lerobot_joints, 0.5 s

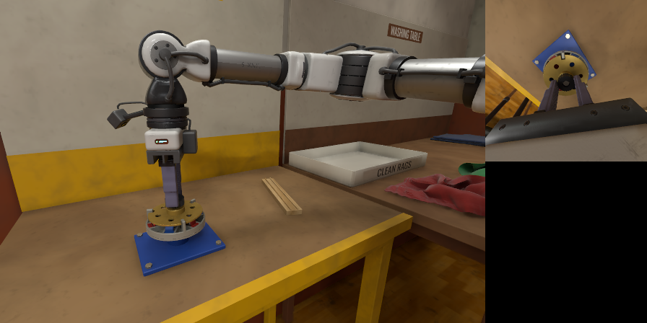R joints -8 96 -87 96 -85 92 -163, 539 442 99, 1 0 -100, 100 -5 1, 31. Torso joints 586. Base. Camera 137 385 265, 95 -16 -26, -17 -99 0
{"j1.pos": -7.9, "j2.pos": 95.6, "j3.pos": -87.0, "j4.pos": 95.9, "j5.pos": -84.7, "j6.pos": 92.4, "j7.pos": -163.2, "grip.pos": 28, "t1.pos": 586.2, "forward.pos": 0.0, "left.pos": 0.0, "turn_left.pos": 0.0}

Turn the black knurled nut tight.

{"j1.pos": -7.8, "j2.pos": 97.1, "j3.pos": -88.4, "j4.pos": 95.8, "j5.pos": -83.1, "j6.pos": 90.9, "j7.pos": -105.3, "grip.pos": 25, "t1.pos": 585.5, "forward.pos": -0.1, "left.pos": -0.2, "turn_left.pos": 0.0}
